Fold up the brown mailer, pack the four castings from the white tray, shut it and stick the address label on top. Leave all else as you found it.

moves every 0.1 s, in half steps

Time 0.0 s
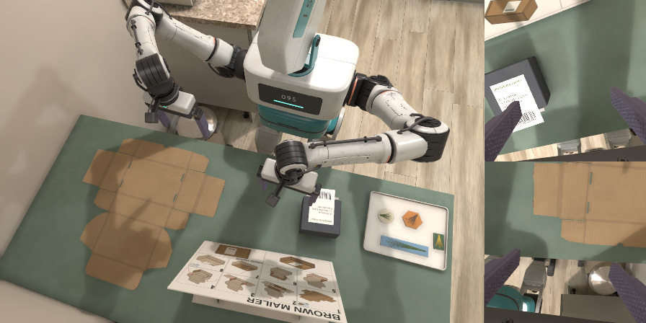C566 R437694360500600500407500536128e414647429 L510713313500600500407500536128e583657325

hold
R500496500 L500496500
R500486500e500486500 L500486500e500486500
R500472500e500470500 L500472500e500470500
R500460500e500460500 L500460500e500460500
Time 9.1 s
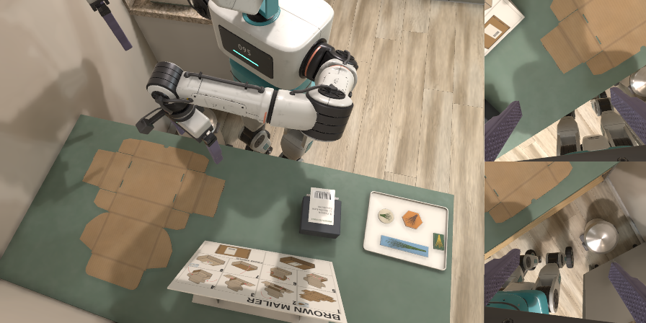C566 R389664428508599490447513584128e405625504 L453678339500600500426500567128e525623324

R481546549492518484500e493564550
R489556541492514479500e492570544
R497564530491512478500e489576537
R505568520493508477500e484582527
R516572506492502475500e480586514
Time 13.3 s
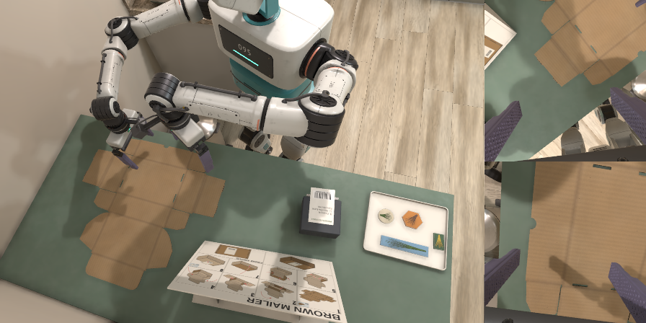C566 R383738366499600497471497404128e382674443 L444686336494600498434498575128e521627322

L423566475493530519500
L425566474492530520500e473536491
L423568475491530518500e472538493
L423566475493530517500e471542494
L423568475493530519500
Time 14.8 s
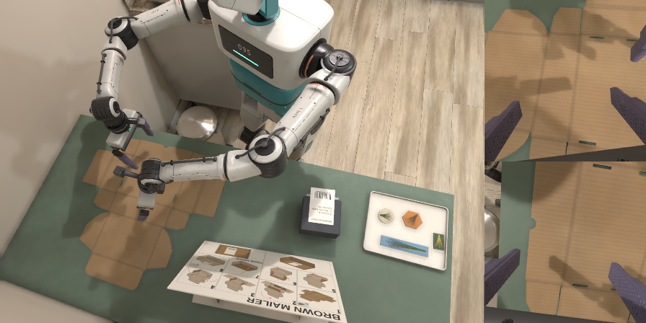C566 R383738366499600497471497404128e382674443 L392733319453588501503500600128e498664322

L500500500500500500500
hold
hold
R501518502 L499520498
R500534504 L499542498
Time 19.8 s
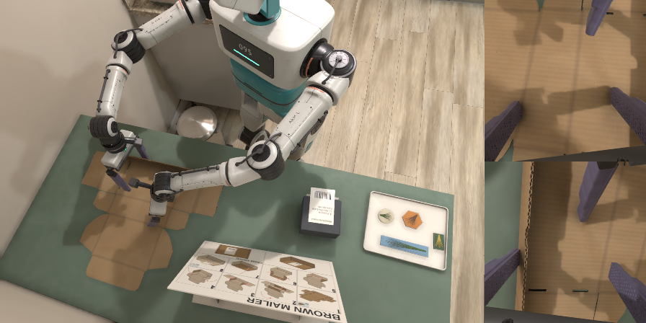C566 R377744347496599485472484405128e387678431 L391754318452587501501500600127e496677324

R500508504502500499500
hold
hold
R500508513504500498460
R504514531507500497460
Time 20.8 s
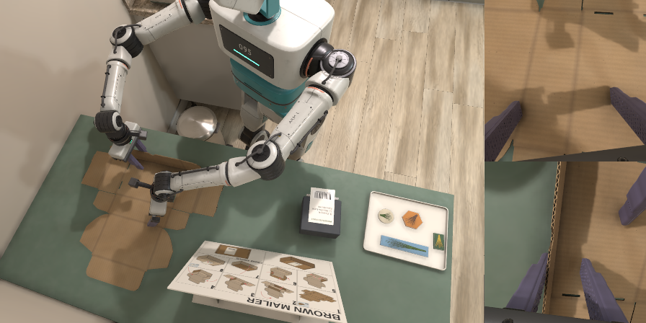C566 R380749361499600495472495404034e384679438 L391754318452588501501500600127e496677324

R505516533508500498460
R501512520505500497476
hold
hold
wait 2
L504500503500504496460
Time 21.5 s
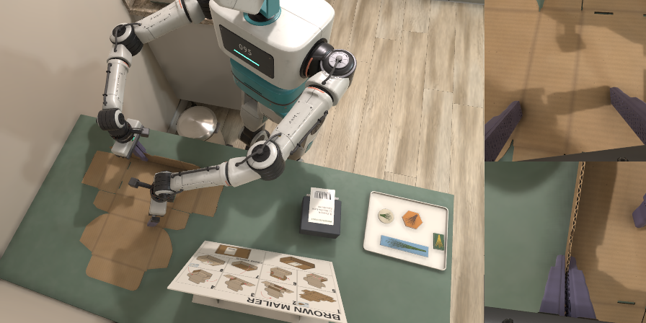C566 R380750364499600497472497404002e383679441 L391754318452587501502500600127e496677324

R497506504 L505466502501502497460
R498504505499502498500 L513426498507498501460e525456477
R503502505496502497500 L526406494517494503500e540448468
R505498506494500496500 L539406493524490504460e555460462
R509496505489500496500 L548410490529488506477e567472459
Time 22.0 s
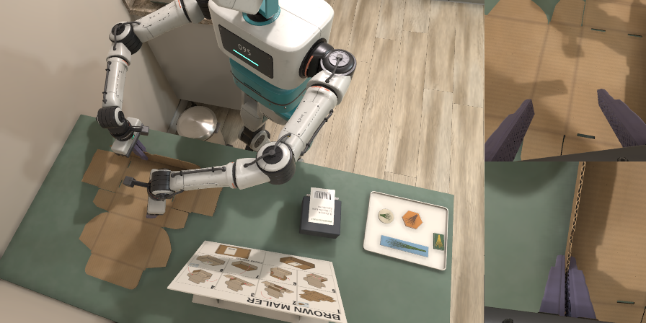C566 R380750365499600495472495404002e382679444 L397736318451586508498489599088e504667318

R509492505488500494500 L556412491534486506500
R512490506488498494500 L560418491537484507500
R518488509488496494500 L569436487545482510500
R524484513489494492500 L581458483552478511500
R529480515490494489500 L588476480556476511500
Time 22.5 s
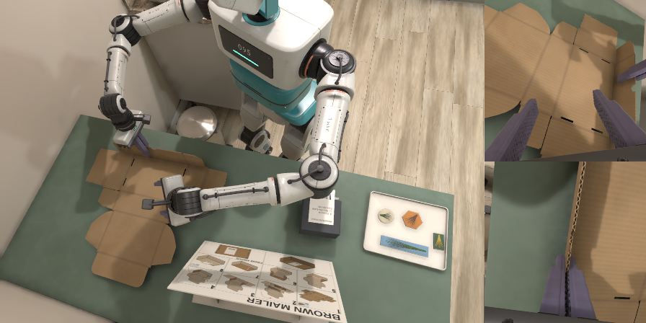C566 R385746368504599484474485405002e380680454 L415717314440575530484452586080e529667308

R533482518490494489500 L590488479556478511500e612542488
R533484518490494489500 L590496479556478511500e606542498
R532482516492494488500 L587500478556476511500e604544508
R531482514495494489500 L589502477554476512500
R532486516497492488500 L586506476554476512500
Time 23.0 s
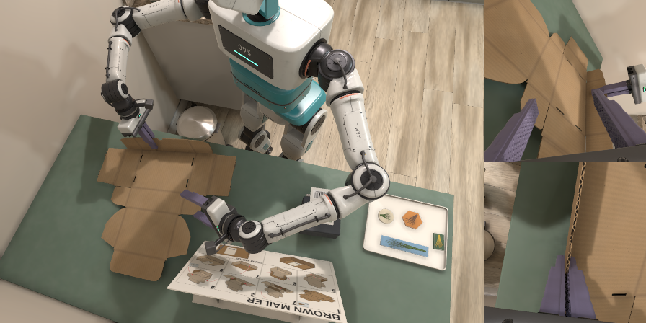C566 R393741372514596476478480405002e379680463 L439715308424546546475414545080e559679308

R529488515499492489500 L578514478552478511500e578550529
R526490512500494491500 L562528486546482509500e557556530
R517494507 L521554503531488505500e521562525
L479572521514496502500e484566517
L449568533509498500500e463572516
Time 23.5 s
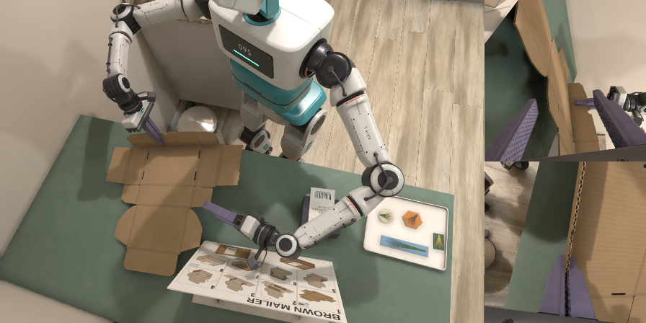C566 R399739375520595476481480404002e379679465 L450726307415525547477403510080e569694314

L438550537508498498500e454568515
R500500500499500498500 L435538536508498498500
L435530536
R500500500 L440522533502498499500
L451514528
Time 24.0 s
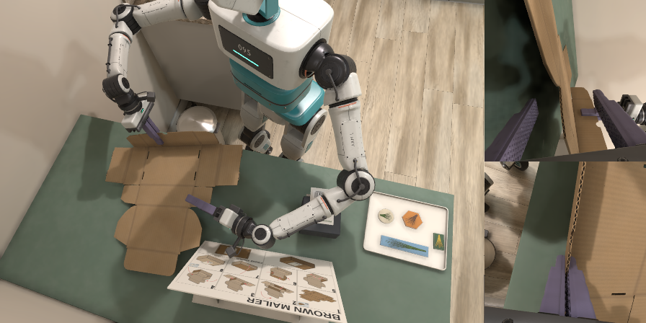C566 R399739375520595476481480404002e379680465 L433736317415522547477403503080e556707317

L474508515
L491502504
hold
hold
L500500500500500500460
L502500499500500500460
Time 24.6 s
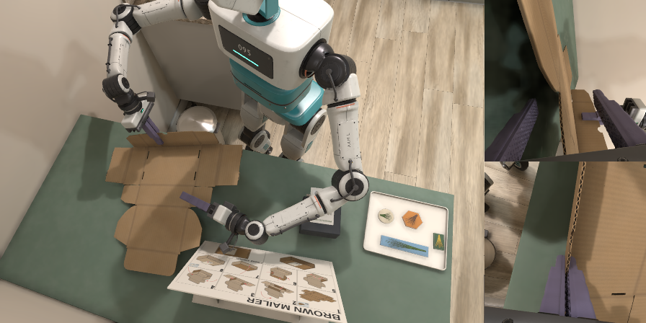C566 R399739375520595476481480404002e379680466 L429737319415522547476403503080e554708318

L502500499500500500460
L500500500500500500460
L500500500500500500460
L500500500500500500462
hold
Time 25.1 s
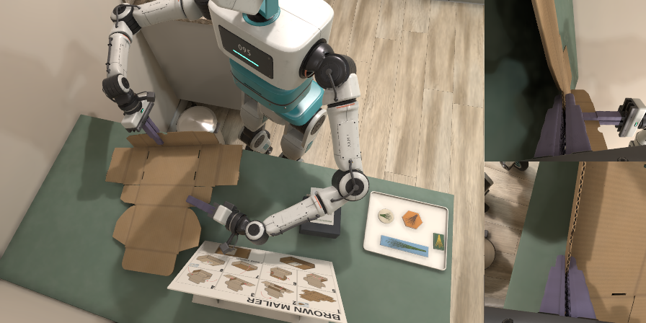C566 R399739375520595476481480404002e379680466 L429737319415522547476403503003e554708318

hold
R502500499 L500498500496502500500
R510500502502504499500 L500490500479508503500
R520502504502506499500 L500480500464516508500
R525502501504508500500 L503478501456520510500
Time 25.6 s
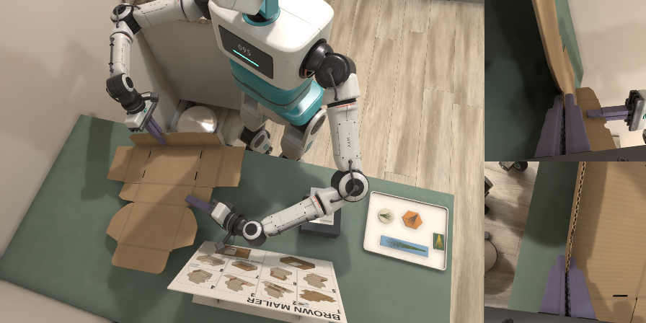C566 R401739375519595476479480404002e379680465 L429735318417527549480404518002e553706316

R529504501506508499500 L505484502455520513500
R531504500506510499500 L509492500455520513500
R536506501506510499500e498494483 L510498502456522515500e498484492
R537508502507512501500 L512502503455522517500
R540508501507512501500 L515506504457522521500
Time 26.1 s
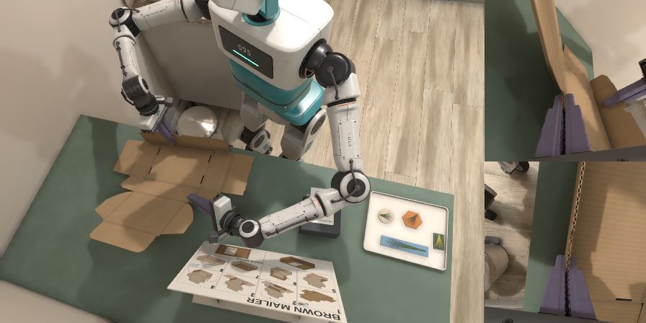C566 R411741376514597482469487406002e379679460 L432732319423537552503421561002e553702314

R542510500508512503500 L518512505459522522500
R545512501510514502500 L520514506460522524500
R545514501510514502500 L520516506460522524500
R544514499508514503500 L520516506461520525500
R545514501508514503500 L523520507462520527500
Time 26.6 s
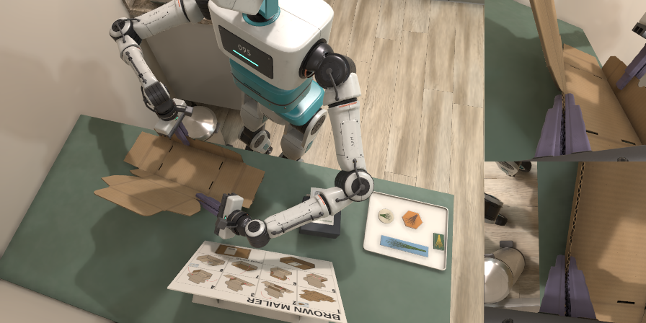C566 R423745376507599490457494410002e381680449 L438736320425540553532451581002e556705316

R544514499506514504500 L525522506463518529500e526512512
R544516499507514505500 L524524508464518531500e527514514
R544518499509514505500 L524524508464518531500e526518516
R544516499508514503500 L524526508465516533500e525520519
R539514499506512504500 L523524507468514531500e521520521
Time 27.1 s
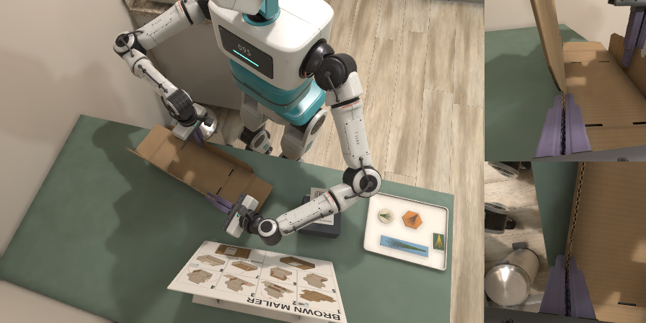C566 R435750376499600498446498416002e386683435 L445743322423535553554492584002e563709320

R524508499503508501500 L513514505480508518500
R509506500
hold
hold
R500506500500500500510
hold
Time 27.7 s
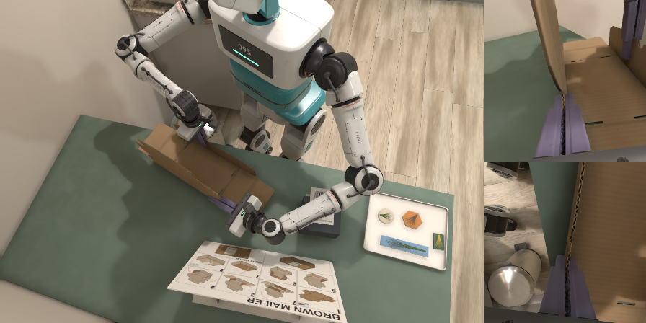C566 R437750375499600498444498417002e387683432 L446744323422534552556500583002e565711322

hold
hold
hold
hold
R494484505 L500502500
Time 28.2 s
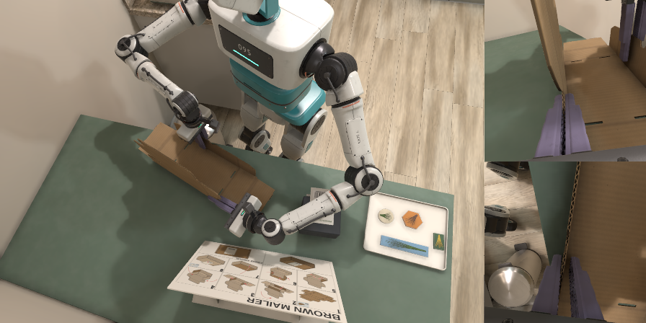C566 R437750376499600499444498417012e387683432 L446744323422534553556500583002e565711322

R482456513
R472430520501502497500
R468416526500506496500
R470430534502518490500
R480466541505536478500
